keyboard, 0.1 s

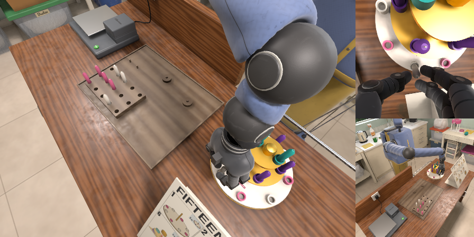R 122 503 129, 5 100 -5, 51 -7 -86, 10, tips 0 -17 177, 15 19 179, -15 11 177. Camera 594, 0 86 50, 100 0 0

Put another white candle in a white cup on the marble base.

> r4 z13 index 0 -3 -1
